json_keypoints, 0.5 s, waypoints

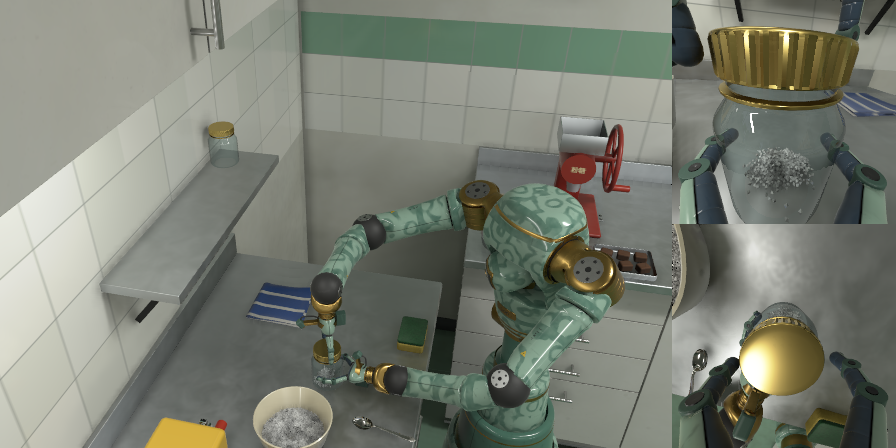R 474 -150 101, 0 0 -100, -33 -94 0, 71, tips 0 -41 96, 0 41 96. L 475 -154 41, 62 -78 -9, -78 -62 0, 64, tips 0 34 96, 0 -41 96. Camera 991 763 1118, -43 -72 -55, -86 52 -1
{"right": {"points": [474.0, -150.1, 220.6, 489.4, -107.4, 100.7, 459.1, -192.7, 100.5], "thumb": [0.0, -40.6, 96.0], "index": [0.0, 40.8, 96.5]}, "left": {"points": [400.8, -60.1, 51.5, 442.3, -179.7, 40.5, 508.0, -127.5, 40.5], "thumb": [0.0, 34.3, 96.3], "index": [0.0, -40.5, 95.9]}}

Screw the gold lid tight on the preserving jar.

{"right": {"points": [474.0, -150.2, 220.5, 484.3, -122.0, 100.6, 464.3, -178.3, 100.5], "thumb": [0.0, -24.1, 95.9], "index": [0.0, 13.5, 92.9]}, "left": {"points": [400.9, -59.9, 51.8, 448.3, -174.8, 40.8, 502.1, -132.1, 40.8], "thumb": [0.0, -3.7, 84.6], "index": [0.0, 20.0, 66.9]}}
